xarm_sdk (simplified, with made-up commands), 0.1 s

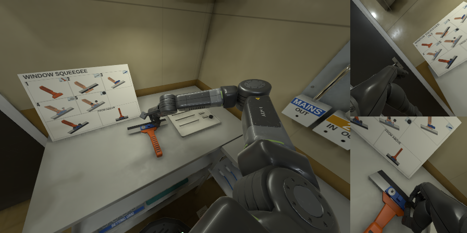R 530 -278 823, 0 0 -100, 100 -5 0, 8, tips 18 30 107, 18 62 108, 6 44 67, -10 41 60, -21 40 54. L 529 271 961, 53 -4 -85, -85 7 -53, 96, tips 15 12 123, 21 -106 124, 4 -106 125, -13 -107 122, -28 -104 102. Base. Head -39 36. Camera 125 -54 1300, 55 -50 -67, -62 -78 8
right.set_servo_cartesian([529.9, -277.5, 823.5, 179.7, 0.1, 87.4])
right.set_gripper_position(67)
right.move_thumb(17.5, 30.2, 107.0)
right.move_index(18.1, 61.7, 108.1)
right.move_middle(6.5, 43.7, 67.1)
right.move_ring(-9.8, 41.2, 60.0)
right.move_little(-21.2, 40.5, 54.1)
left.set_servo_cartesian([528.9, 271.3, 960.5, -148.2, 0.0, -94.8])
left.set_gripper_position(850)
left.move_thumb(15.0, 12.0, 123.1)
left.move_index(21.1, -105.7, 124.2)
left.move_middle(4.0, -106.2, 125.3)
left.move_ring(-12.5, -106.9, 121.6)
left.move_little(-28.1, -104.4, 102.2)
base.move(0.0, 0.0, 0.0)
head.move(-38.8, 36.4)

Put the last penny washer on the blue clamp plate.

right.set_servo_cartesian([530.1, -276.9, 821.2, 179.8, 0.1, 87.5])
right.set_gripper_position(32)
right.move_thumb(17.1, 32.0, 105.4)
right.move_index(18.9, 57.4, 106.1)
right.move_middle(6.5, 43.7, 66.4)
right.move_ring(-9.9, 41.2, 60.2)
right.move_little(-21.1, 40.5, 53.9)
left.set_servo_cartesian([529.0, 271.3, 960.4, -148.1, -0.1, -94.8])
left.move_thumb(15.0, 11.9, 123.1)
left.move_index(21.1, -105.6, 124.2)
